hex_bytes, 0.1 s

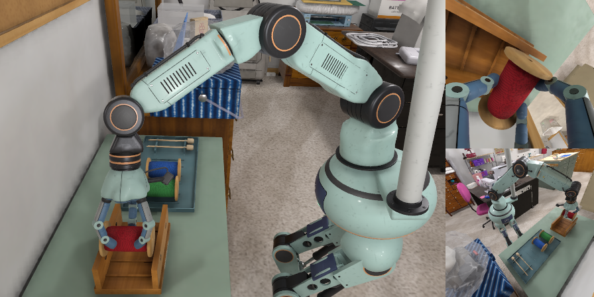R -169 533 503, 1 94 -34, 3 -34 -94, 53, tips 0 -41 147, 25 18 145, -24 18 145. Camera 659, 3 52 85, 100 -5 0

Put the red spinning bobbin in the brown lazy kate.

8037C788C800800800BBF800800800800800800800800800
